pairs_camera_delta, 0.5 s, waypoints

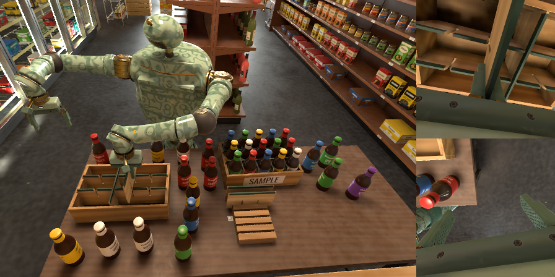R -648 -55 949, -5 75 66, -96 14 -23, 110. L -312 148 920, -6 74 67, -100 1 -10, 4. Base. Camera 898, 6 -75 -66

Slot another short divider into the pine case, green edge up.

R: position x=+0 y=+1 z=+0 | L: position x=-4 y=+45 z=+40 rotation rx=-0.1 ry=+0.0 rz=+0.1 grip=-4 | base forward=+0 left=+0 turn_left=+0.0
